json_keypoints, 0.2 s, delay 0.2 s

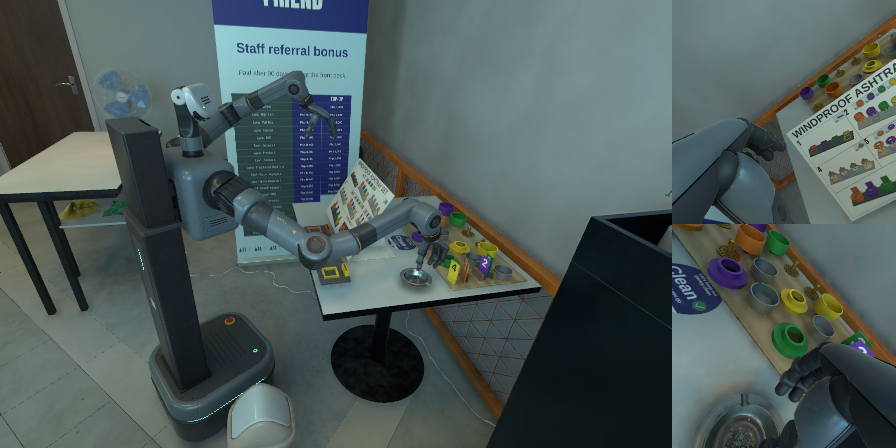R 556 -625 818, -16 4 -99, 97 -17 -17, 49, tips 17 12 124, 26 74 125, 6 79 125, -13 40 67. L 588 -13 1124, 0 0 -100, -91 41 0, 96, tips 17 13 122, 29 -106 123, 6 -107 125, -18 -107 121. Base. Camera -355 -1100 1484, 61 63 -48, 73 -68 5
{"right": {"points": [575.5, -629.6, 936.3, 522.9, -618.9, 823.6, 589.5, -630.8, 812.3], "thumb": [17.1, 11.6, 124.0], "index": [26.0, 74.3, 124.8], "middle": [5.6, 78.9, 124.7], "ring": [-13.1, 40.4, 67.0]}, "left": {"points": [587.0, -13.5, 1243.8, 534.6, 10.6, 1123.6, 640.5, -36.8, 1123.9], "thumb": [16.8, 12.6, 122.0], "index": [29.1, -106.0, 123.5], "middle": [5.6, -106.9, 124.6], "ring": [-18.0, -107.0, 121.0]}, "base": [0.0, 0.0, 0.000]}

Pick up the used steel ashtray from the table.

{"right": {"points": [602.8, -625.1, 910.7, 556.6, -616.4, 797.3, 606.3, -624.8, 788.0], "thumb": [17.1, 20.9, 123.5], "index": [26.0, 69.6, 124.3], "middle": [5.6, 71.2, 124.1], "ring": [-13.1, 40.4, 66.0]}, "left": {"points": [587.1, -13.3, 1243.7, 534.5, 10.7, 1123.6, 640.4, -36.7, 1123.8]}}
